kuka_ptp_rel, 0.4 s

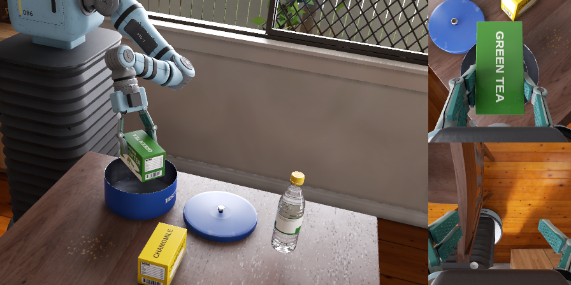R joints 70 0 45 0 -115 0, 553 -212 216, 0 0 -100, 0 -100 0, 120. L joints 6 53 126 32 -109 69, 359 437 164, 31 37 -88, 76 -65 0, 65. Torso joints 327. Camera 1398 865 824, -85 -18 -49, -26 96 9

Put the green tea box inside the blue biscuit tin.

R: PTP_REL {A1 0.05, A2 -0.01, A3 -0.14, A4 -0.01, A5 0.08, A6 0.01}
L: PTP_REL {A1 -2.53, A2 -2.65, A3 -1.58, A4 -3.77, A5 2.78, A6 -1.57}
L: GRIP(56.6)
